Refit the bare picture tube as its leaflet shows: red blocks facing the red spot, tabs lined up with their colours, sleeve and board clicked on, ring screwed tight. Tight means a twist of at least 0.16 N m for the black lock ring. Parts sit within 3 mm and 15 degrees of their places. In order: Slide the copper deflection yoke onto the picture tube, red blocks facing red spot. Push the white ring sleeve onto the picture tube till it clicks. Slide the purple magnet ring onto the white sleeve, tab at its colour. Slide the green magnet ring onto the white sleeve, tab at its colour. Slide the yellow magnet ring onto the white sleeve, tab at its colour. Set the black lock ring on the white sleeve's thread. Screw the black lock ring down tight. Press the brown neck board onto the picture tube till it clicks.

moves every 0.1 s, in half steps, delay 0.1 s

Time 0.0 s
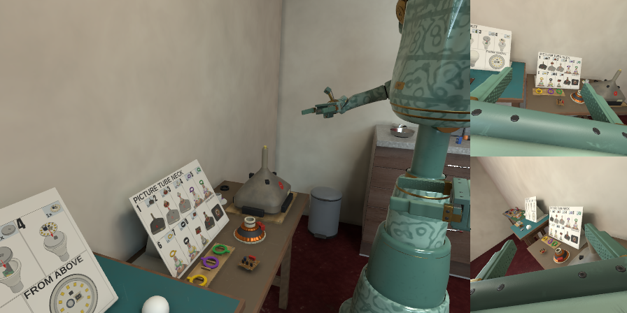C517 R584550595419507442444520580110e688514600 L571552379417507555555502583110e646510403

hold
L498498502
L491496509494506503500
L480492522483512506500
L467484535473520512500
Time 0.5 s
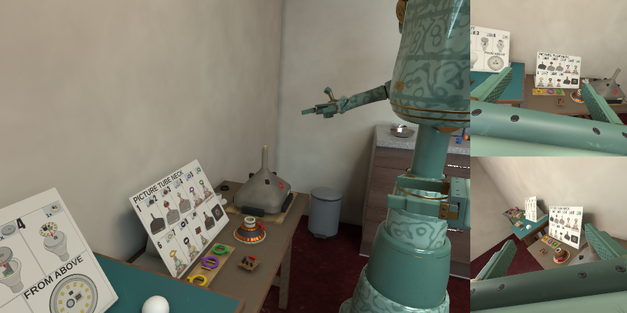C517 R584550595419507442444520580110e688514600 L569551381418508557558506581110e646510403

L457478552464530519500
L448470565453538526500e466490501
L441464579445546533500e464490503
L437460591438554540500e455488504
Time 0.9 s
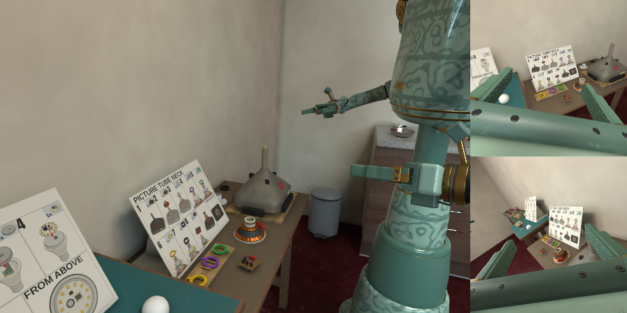C517 R583550595419507442444520580110e688514600 L559546393432516572571538559110e640509404

L439456599433562548500e447484507
L442450607426570557500e443478509
L446446609426578565500e441472511
L454444612425586573500e439470510
